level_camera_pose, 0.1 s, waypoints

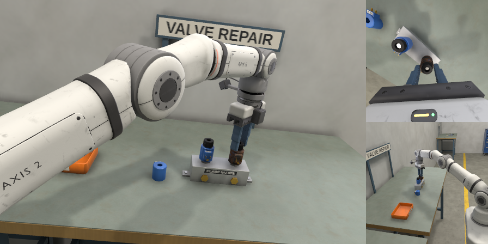R 195 326 672, -1 100 1, 67 0 74, 36. Base. Camera 443, 5 38 92, 99 -12 0
R549581418499600501567500574036 B500500500

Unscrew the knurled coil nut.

R549582418499600501586501551036
